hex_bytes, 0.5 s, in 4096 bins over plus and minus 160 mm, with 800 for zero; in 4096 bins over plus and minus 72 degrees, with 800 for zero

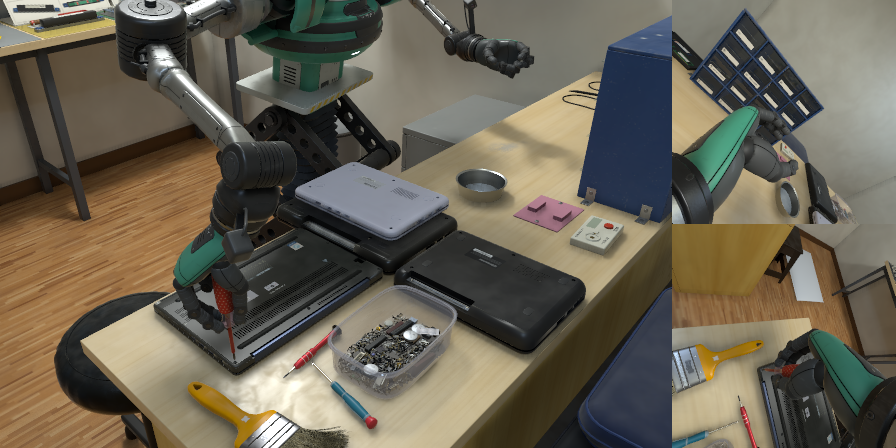R -148 486 592, 22 97 10, -98 21 3, 10, tips 16 33 124, 24 58 125, 6 56 124, -10 44 56, -22 42 51. L 365 377 1313, -19 2 -98, -98 3 20, 42, tips 15 -18 124, 23 -75 126, 6 -75 125, -10 -40 66, -21 -39 60. Base. Camera 584, -1 51 86, 100 2 0

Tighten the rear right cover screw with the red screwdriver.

7FC8048217766F932EFE78008008008008008008008008008008008008008008008008008008008008008FE800800800800800800800800800800800800800800800800800800
